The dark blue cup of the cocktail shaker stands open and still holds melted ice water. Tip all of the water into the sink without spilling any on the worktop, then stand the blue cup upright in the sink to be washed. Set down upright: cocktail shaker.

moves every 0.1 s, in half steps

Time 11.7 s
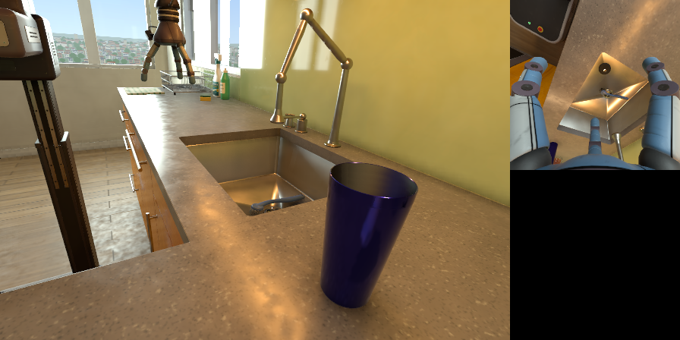C524 R437520466500600500588500547142t500418647i571541647m429541647e415458453

hold
R505500492500498500500t500506500i495497500m505497500
R513500478500494500500t500512500i490494500m510494500
R529500455500490500500t500511500i490494500m510494500
R547500430500484500500t500502501i497498501m503498501
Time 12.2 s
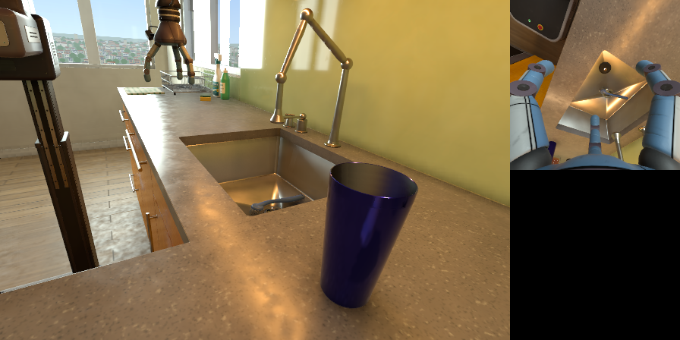C524 R438520463500600500587500550126t500429647i562535647m439535647e417458450

R563500406500478500500t500510502i486492503m514492503
R572500391500474500500t500500499i499499499m501499499
R578500381500470500500t500500498
R579500378500470500500t500499499i500500499m500500499
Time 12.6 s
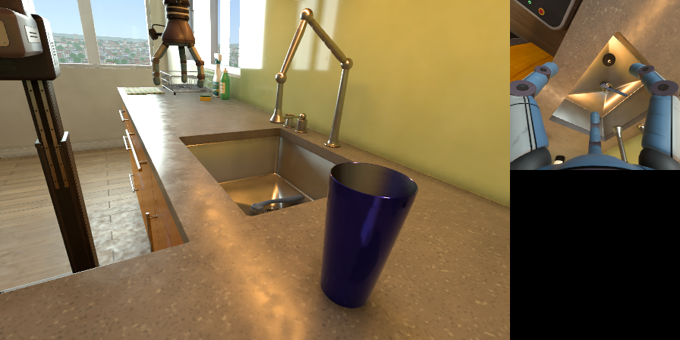C524 R449520447500600501580500560117t500431647i557532648m443532648e426458438

R580500377499470498500t500513501i485492501m515492501
R580500377499470498500t500501500i502501500m498501500
R581500375499470498500t500497499
R581500375497470499500t500493499
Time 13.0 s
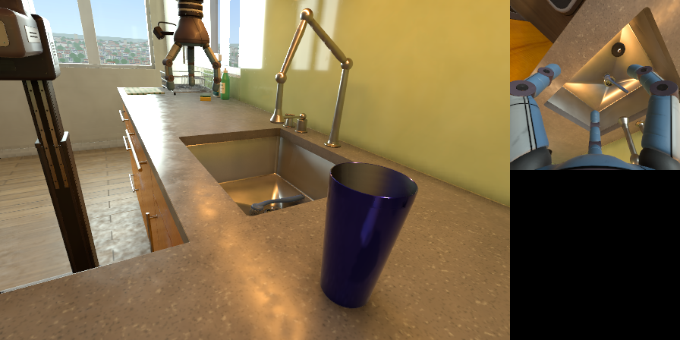C524 R462520428500600501569499573113t500434647i555532648m445532648e437458422

R579500376497470499500
R579500376498470501500
R579500376500470500500
R579500376500470500500
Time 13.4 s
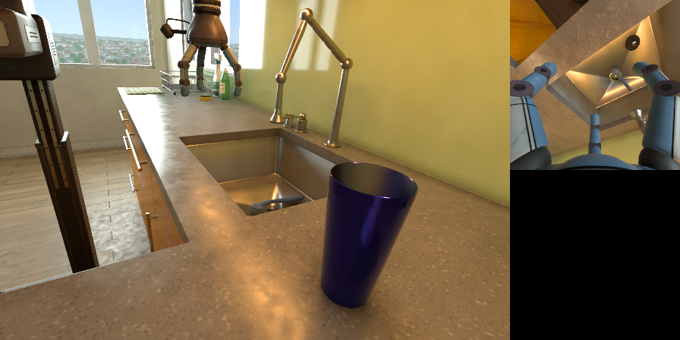C524 R474520408499600500556500583121t500432647i559534647m441534647e450458406

R579500376499470498500
R579500376499470498500
R579500376499470498500
R579500376500470500500
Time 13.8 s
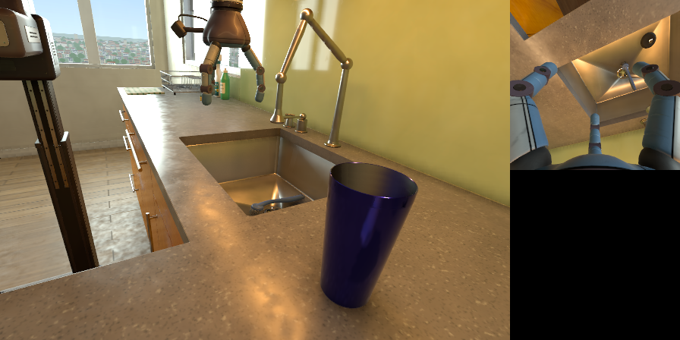C524 R487520389500600501541499591121t500432647i559534647m441534647e462458390

R579500376498470501500
R579500376498470501500
R578500374497470499500
R578500374499470498500
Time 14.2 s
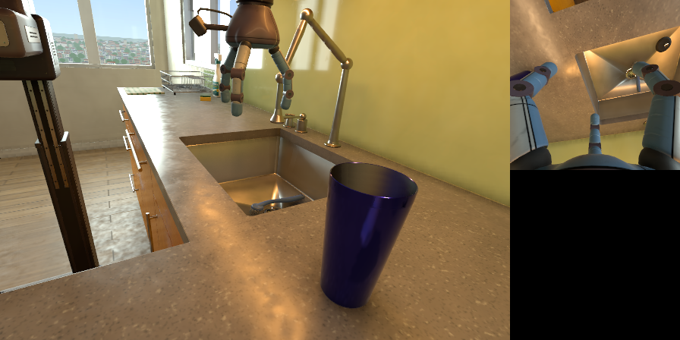C524 R500520369499600500525500597121t500432647i559534647m441534647e475458373

R578500374499470498500
R578500374500470500500
R579500376500472500500
R579500376500472500500
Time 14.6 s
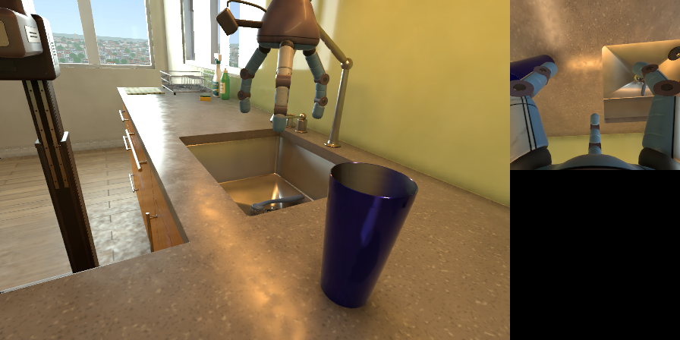C524 R512520350500600500509500600121t500432647i559534647m441534647e488458355

R577500375499470498500
R577500375499470498500
R574500379499470498500
R572500382500472500500
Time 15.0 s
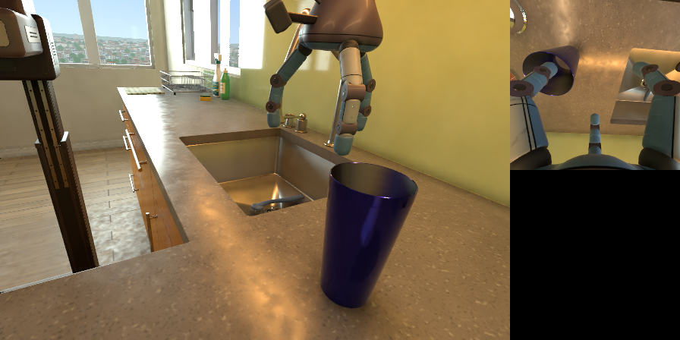C524 R524520330500600500493500600121t500432647i559534647m441534647e501458337

R562500400500476500500
R549500422500482500500
R530500449
R516500472497494499500
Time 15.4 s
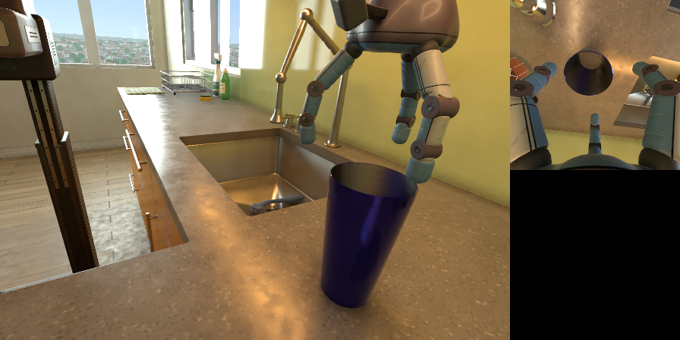C524 R533520316500600501482499598121t500432647i559534647m441534647e510458325

hold
hold
R500500500500500500500
hold
R500500500
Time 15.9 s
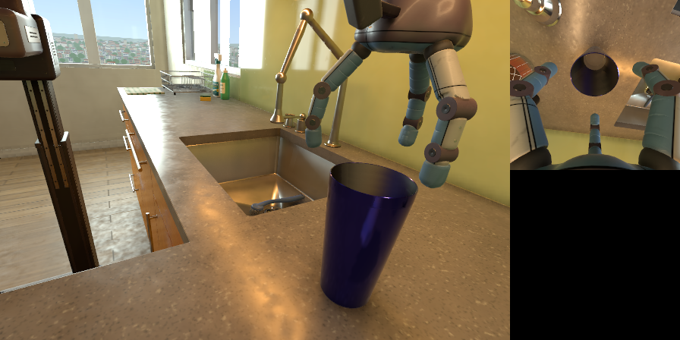C524 R534520315500600500481500598121t500432647i559534647m441534647e510458324

R500506500
R500518500e500520500
R500538500e500536500
R500556500e500550500
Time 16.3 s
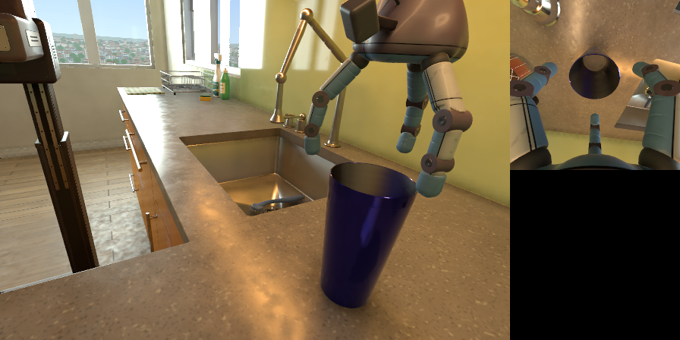C524 R534523315500600500481500598121t500432647i559534647m441534647e511461324

R500568500e500558500
R500572500e500562500
R500568500e500562500
R500554500e500554500
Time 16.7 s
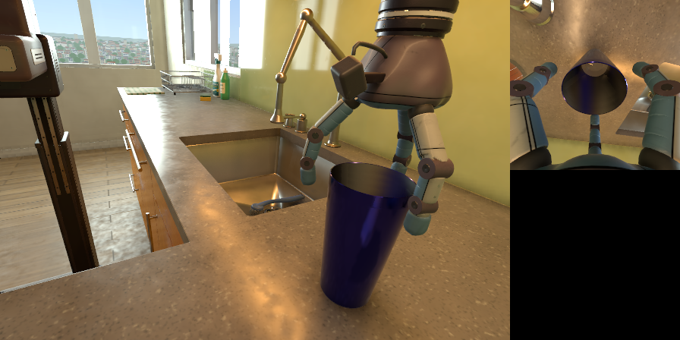C524 R534533315500600500481500598121t500432647i559534647m441534647e511470324

hold
R500516500
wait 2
R499500498t500502500
R497500495t500508500i495498500m505498500
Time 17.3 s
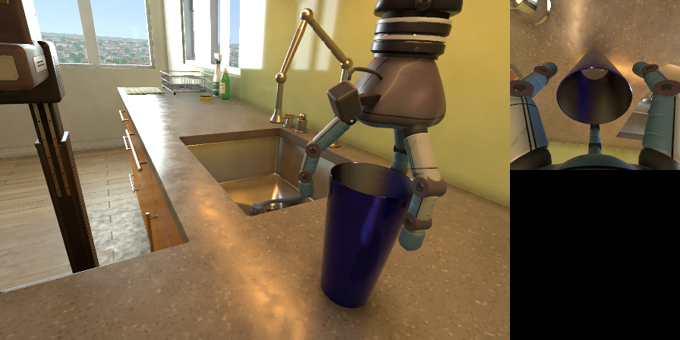C524 R534536315500600500481500598121t500432647i559534647m441534647e511475324

R494500494t500513500i491495500m509495500
R493500492t500503500i497498500m503498500
Rt500499500i497498500m503498500
Rt500497500i497498500m503498500
